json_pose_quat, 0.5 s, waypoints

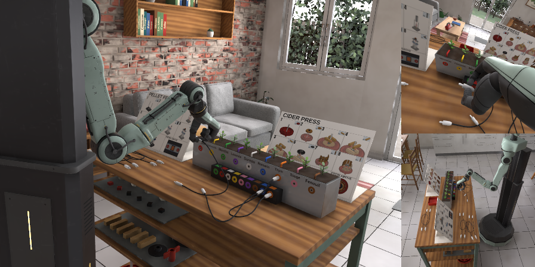R 477 -297 1023, 12 25 -96, 74 -67 -8, 0, tips 23 43 128, 25 68 130, 8 54 76, -13 52 67. Base. Camera -909 -567 1468, 94 18 -28, 20 -98 5
{"arm": {"position": [0.477, -0.297, 1.023], "rotation": [0.092, -0.908, -0.394, -0.107], "gripper": 0.000, "thumb": [0.023, 0.043, 0.128], "index": [0.025, 0.068, 0.130], "middle": [0.008, 0.054, 0.076], "ring": [-0.013, 0.052, 0.067]}, "base": [0.000, 0.000, 0.000]}

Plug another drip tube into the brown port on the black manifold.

{"arm": {"position": [0.494, -0.297, 1.141], "rotation": [0.038, -0.932, -0.333, -0.139], "gripper": 0.001, "thumb": [0.026, 0.062, 0.119], "index": [0.028, 0.050, 0.119], "middle": [0.008, 0.054, 0.075], "ring": [-0.013, 0.052, 0.068]}}
